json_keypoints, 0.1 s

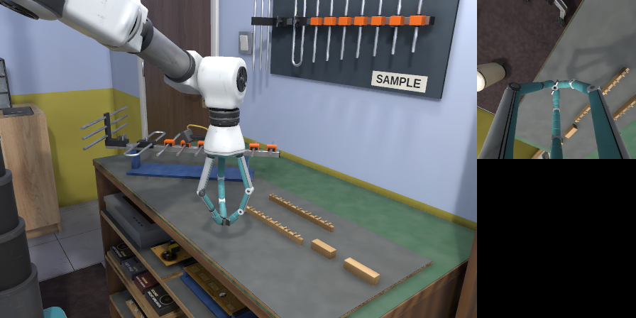R 377 -520 75, 0 -1 -100, 100 3 0, 8, tips 0 -12 199, 7 4 199, -11 6 199. Base. Camera -57 -1120 453, 58 75 -32, 79 -61 2
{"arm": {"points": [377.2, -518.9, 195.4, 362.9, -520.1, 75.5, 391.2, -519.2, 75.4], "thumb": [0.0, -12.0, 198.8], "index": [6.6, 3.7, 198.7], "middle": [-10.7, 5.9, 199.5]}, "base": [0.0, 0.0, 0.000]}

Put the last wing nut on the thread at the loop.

{"arm": {"points": [388.4, -456.8, 204.7, 377.7, -457.1, 84.7, 397.6, -455.9, 84.6], "thumb": [0.0, -3.6, 196.0], "index": [0.6, -1.3, 195.7], "middle": [-1.7, -5.1, 194.5]}, "base": [0.0, -0.1, 0.000]}
